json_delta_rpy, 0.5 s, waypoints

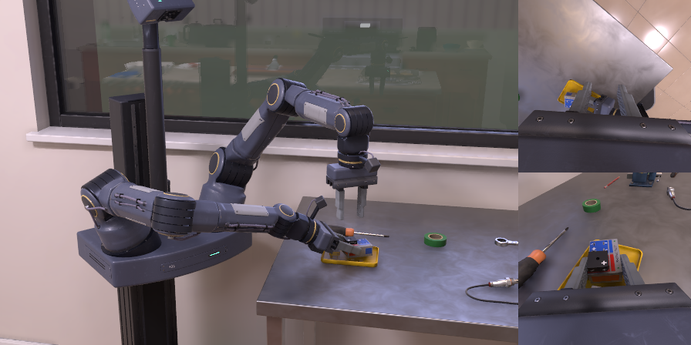R 488 305 36, 36 83 -42, 92 -39 0, 49. L 599 182 195, 0 0 -100, -33 -95 0, 42. Camera 1600 -824 744, -77 57 -30, 59 80 -1

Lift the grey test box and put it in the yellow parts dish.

{"right": {"position": {"x": 0.3, "y": -0.5, "z": -9.2}, "rotation": {"roll": 0.1, "pitch": 0.0, "yaw": 0.0}, "grip": 0.55}, "left": {"position": {"x": -0.1, "y": 0.0, "z": 0.1}}}
